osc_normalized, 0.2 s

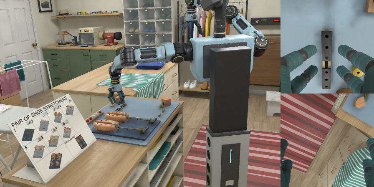R 468 62 1375, 0 0 -100, 0 100 0, 112, tips 19 -66 131, 19 66 131, -19 66 131, -19 -66 131. L 339 616 957, 0 0 -100, 47 88 1, 30, tips 19 23 132, 19 -23 131, -19 -23 131, -19 23 131. Base. Camera -1503 590 1605, 95 -7 -31, -9 -99 -5

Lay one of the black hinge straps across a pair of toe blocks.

[0.000, 0.000, 0.000, 0.000, 0.000, 0.000, -1.00, 0.000, 0.000, 0.000, 0.000, 0.000, 0.000, 0.000, 0.000, 0.000, 0.000, 0.000, 0.000, -0.002, 0.002, -0.013, 0.000, 0.000, 0.000, 0.45, 0.000, 0.000, 0.000, 0.000, 0.000, 0.000, 0.000, 0.000, 0.000, 0.000, 0.000, 0.000, 0.000, 0.000, 0.000]
